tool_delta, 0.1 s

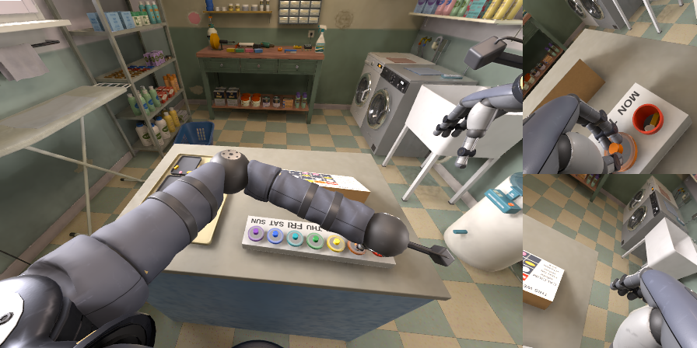R 385 217 327, 0 100 0, 34 0 94, 96, tips 15 -12 123, 21 106 124, 4 106 125, -13 107 122, -28 104 102. L 271 496 264, 0 100 0, -43 0 -90, 8, tips 14 -34 124, 24 -56 125, 6 -57 125, -10 -43 56, -22 -41 51. Base. Head 20 42. Camera 556, 0 67 74, 100 0 0

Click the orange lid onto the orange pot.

R500500500 L500500497500500500492t500497500i500501500m500501500r500500500l501500501 B500500500
